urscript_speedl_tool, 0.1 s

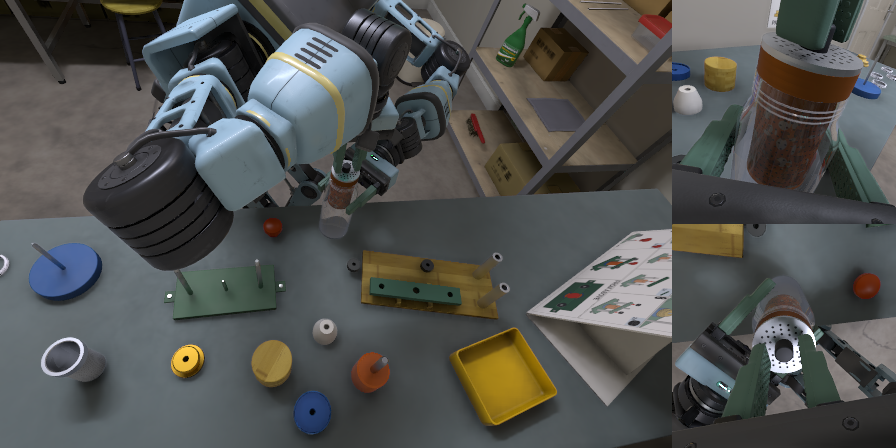R 75 428 414, -1 100 0, -97 -1 -26, 25. L 68 512 406, -68 15 -72, -72 0 69, 66. Base. Camera 638, 11 83 55, 99 -13 0

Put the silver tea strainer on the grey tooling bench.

speedl(in_tool([0.000, 0.000, 0.000, 0.00, 0.00, 0.00]), a=5) # right
rq_move(230) # right
speedl(in_tool([0.000, 0.000, 0.000, 0.00, 0.00, 0.00]), a=5) # left
rq_move(127) # left
set_base([0.000, 0.000, 0.00])
